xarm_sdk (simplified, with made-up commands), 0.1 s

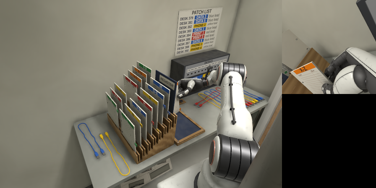R 598 -221 141, -35 89 -29, 94 33 -12, 7, tips 21 52 176, 34 80 178, 9 80 178, -14 57 89, -30 56 80. Base. Camera -100 373 705, 76 -37 -53, -44 -90 -1
arm.set_servo_cartesian([598.4, -221.4, 141.1, -157.2, -71.4, 87.5])
arm.set_gripper_position(41)
arm.move_thumb(21.0, 52.4, 176.1)
arm.move_index(33.8, 80.0, 178.2)
arm.move_middle(9.4, 80.4, 177.5)
arm.move_ring(-13.7, 57.3, 89.1)
arm.move_little(-30.3, 55.7, 80.2)
base.move(0.0, 0.0, 0.0)

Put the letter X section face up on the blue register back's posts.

arm.set_servo_cartesian([597.8, -223.1, 131.2, -143.4, -77.5, 73.2])
arm.set_gripper_position(0)
arm.move_thumb(21.5, 55.2, 176.1)
arm.move_index(33.7, 76.3, 178.0)
arm.move_middle(9.4, 75.7, 177.9)
arm.move_ring(-13.8, 57.1, 93.9)
arm.move_little(-29.8, 55.3, 84.2)
